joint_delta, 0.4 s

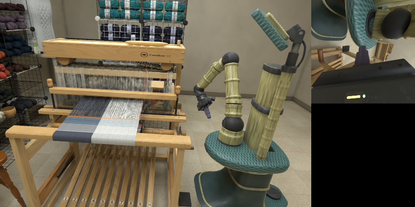R joints 91 26 31 128 0 83 96, 159 -164 728, -26 78 -58, -35 48 80, 0. Torso joints 358. Camera 489 1017 1314, 2 -92 -40, -100 -4 4

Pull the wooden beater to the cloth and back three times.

R496419578513479509422501
